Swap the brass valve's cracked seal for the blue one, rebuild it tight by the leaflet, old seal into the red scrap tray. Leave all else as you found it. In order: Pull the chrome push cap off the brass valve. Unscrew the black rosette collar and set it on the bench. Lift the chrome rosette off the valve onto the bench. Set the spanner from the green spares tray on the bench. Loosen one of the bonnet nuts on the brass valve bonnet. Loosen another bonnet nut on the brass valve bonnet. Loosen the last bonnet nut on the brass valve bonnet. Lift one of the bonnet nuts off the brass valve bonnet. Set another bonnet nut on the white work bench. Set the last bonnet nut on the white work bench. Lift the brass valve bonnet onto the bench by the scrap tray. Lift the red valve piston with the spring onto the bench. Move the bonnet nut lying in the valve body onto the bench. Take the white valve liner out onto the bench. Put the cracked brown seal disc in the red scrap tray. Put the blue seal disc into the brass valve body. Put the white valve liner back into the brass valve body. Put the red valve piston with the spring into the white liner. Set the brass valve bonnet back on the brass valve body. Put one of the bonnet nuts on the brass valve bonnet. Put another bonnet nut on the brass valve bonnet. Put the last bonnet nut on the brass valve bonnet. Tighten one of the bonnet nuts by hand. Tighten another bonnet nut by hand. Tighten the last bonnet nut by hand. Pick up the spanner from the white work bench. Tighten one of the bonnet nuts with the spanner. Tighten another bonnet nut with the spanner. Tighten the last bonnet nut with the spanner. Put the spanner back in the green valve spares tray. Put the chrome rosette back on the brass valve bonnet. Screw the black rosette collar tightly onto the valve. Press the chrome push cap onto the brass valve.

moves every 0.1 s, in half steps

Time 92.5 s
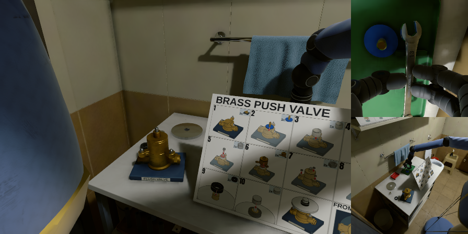C525 R602608433513596525532472591006t500485658i515513660m485513660e610492308

R494484493
hold
hold
hold
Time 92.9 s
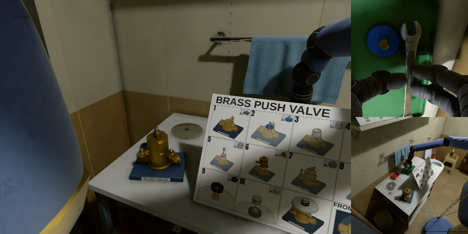C525 R602608433513596525532472591006t500485658i515513660m485513660e610492308

R494488491i500497498m500497499
R488480484500498500500t500502499i500496498
R482478484500488500500
R472478486498476500500t500503499m500497498
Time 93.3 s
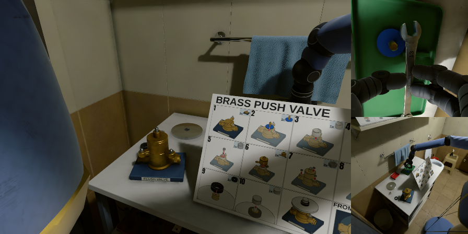C525 R599604430511596526526472592005t500485658i515513660m485513660e612490305

R459482492496462501500
R450488498496448501500
R446492499494442501500e499486513
R446490499494440501500e497482519
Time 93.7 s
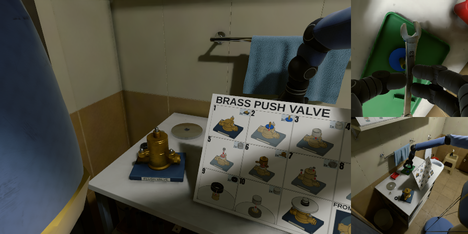C525 R588602430501597525488475596005t500485658i515513660m485513660e613488306

R447486501496440501500e495484522
R446488499496442501500
R448488498494442499500
R447488501494438499500
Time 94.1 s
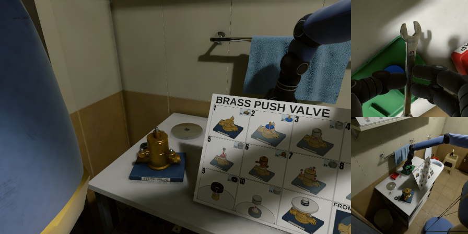C525 R577600430491598520447478582005t500485658i515513660m485513660e612484311

R438492501494430499500
R433494502495424497500e475484556
R429494503495420495500e469478565
R426496502495416495500e463478569
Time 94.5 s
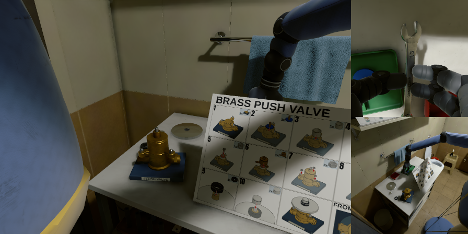C525 R562600430485598509409483539005t500485658i515513660m485513660e607480322

R427496504497416495500e459482570
R429496505499416494500e456478573
R427498504498416492500
R427500504498416492500t500502500i500496497m500496498
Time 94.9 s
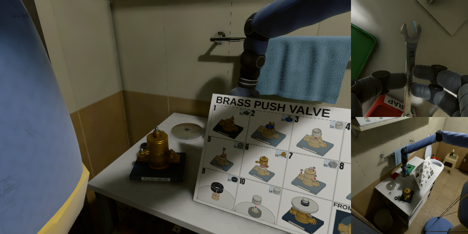C525 R547601431488599499404488476005t500485658i515513660m485513660e598475337

R427506506501416494500
R429512505502416493500
R431518505502416493500e445488561
R432522507503418495500e443490559
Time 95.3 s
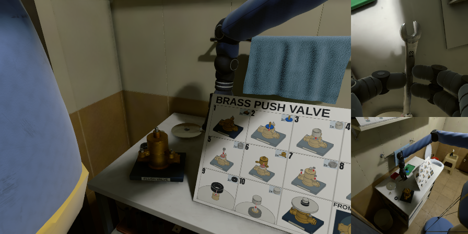C525 R532605432495600495437493423006t500485658i515513660m485513660e587471350

R432526506503418497500e445492553
R434524506505420497500
R441524504505430497500
R453524503506444499500
